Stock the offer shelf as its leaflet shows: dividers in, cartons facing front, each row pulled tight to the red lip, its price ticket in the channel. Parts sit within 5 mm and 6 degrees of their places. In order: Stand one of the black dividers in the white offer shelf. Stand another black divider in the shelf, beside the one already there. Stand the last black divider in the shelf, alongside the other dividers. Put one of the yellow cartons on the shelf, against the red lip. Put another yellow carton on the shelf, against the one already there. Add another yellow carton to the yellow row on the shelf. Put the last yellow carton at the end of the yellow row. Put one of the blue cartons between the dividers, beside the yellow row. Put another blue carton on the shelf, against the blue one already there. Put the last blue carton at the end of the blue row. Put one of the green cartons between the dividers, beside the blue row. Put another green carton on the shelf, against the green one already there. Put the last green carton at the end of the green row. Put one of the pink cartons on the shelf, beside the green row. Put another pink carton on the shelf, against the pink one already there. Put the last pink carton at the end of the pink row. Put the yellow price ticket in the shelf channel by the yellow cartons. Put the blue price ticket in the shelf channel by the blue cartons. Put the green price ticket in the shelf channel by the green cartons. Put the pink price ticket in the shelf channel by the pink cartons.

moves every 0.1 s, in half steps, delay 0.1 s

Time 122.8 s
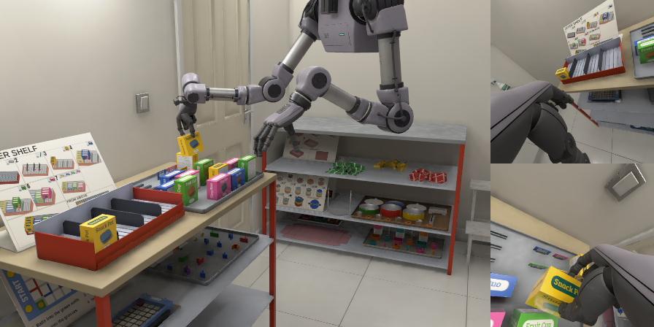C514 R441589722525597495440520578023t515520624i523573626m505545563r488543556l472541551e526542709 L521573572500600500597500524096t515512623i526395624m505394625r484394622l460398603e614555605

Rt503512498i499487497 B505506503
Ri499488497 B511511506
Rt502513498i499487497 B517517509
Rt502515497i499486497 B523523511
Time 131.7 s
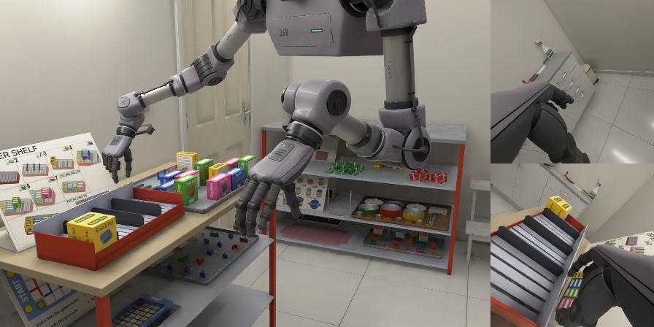C514 R393607635500600500458500409035t515512624i524581626m505544574r489541566l473538559e471519652 L508573442500600500584500554096t515512623i526395624m505394625r484394622l460398603e585555502

B465460489
B462457488
B458453487
B456451486
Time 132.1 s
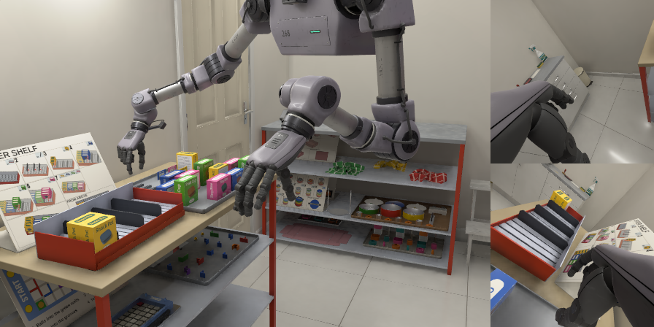C514 R399607661500600500455500411035t515512624i524581626m505544574r489541566l473538559e476519671 L508573464500600500586500551096t515512623i526395624m505394625r484394622l460398603e587555518

B454448486
B453446486
B453446485
B454448485
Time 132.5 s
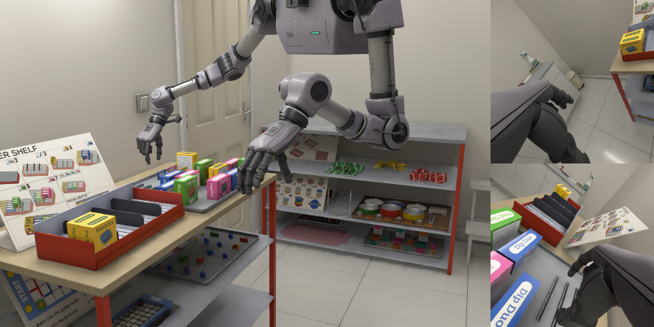C514 R410607702500600500451500413035t515512624i524581626m505544574r489541566l473538559e489519712 L509573500500600500588500547096t515512623i526395624m505394625r484394622l460398603e591555553

B455449486
B456451487
B458452487
B462457488
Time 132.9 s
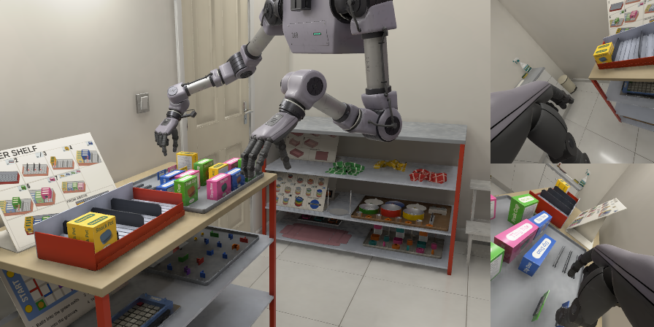C514 R420606732500600501448500415035t515512624i524581626m505544574r489541566l473538559e498519735 L512573526500600500590500544096t515512623i526395624m505394625r484394622l460398603e595555574

B466461489
B470466491
B475471492
B480476494
